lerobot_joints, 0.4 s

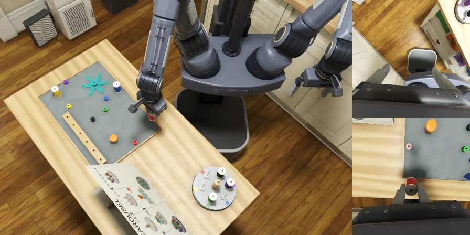R joints -20 13 -50 123 -12 40 21, 320 -356 129, -1 0 -100, -65 -76 1, 29. L joints -15 -4 2 114 -20 76 23, 319 205 294, 0 0 -100, 0 -100 0, 110. Torso joints 505. Base. Camera 874 -314 1185, -45 5 -89, 1 100 5
{"right_j1.pos": -19.9, "right_j2.pos": 13.5, "right_j3.pos": -49.6, "right_j4.pos": 122.8, "right_j5.pos": -12.1, "right_j6.pos": 39.5, "right_j7.pos": 21.5, "right_grip.pos": 26, "left_j1.pos": -14.9, "left_j2.pos": -3.9, "left_j3.pos": 2.2, "left_j4.pos": 114.4, "left_j5.pos": -19.6, "left_j6.pos": 76.3, "left_j7.pos": 22.8, "left_grip.pos": 100, "t1.pos": 505.2, "forward.pos": 0.0, "left.pos": 0.0, "turn_left.pos": 0.0}

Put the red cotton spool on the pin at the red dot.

{"right_j1.pos": -27.6, "right_j2.pos": 21.7, "right_j3.pos": -43.3, "right_j4.pos": 113.6, "right_j5.pos": -6.6, "right_j6.pos": 45.9, "right_j7.pos": 32.1, "right_grip.pos": 0, "left_j1.pos": -14.9, "left_j2.pos": -4.0, "left_j3.pos": 2.2, "left_j4.pos": 114.4, "left_j5.pos": -19.6, "left_j6.pos": 76.3, "left_j7.pos": 22.8, "left_grip.pos": 100, "t1.pos": 505.2, "forward.pos": 0.0, "left.pos": 0.0, "turn_left.pos": 0.0}
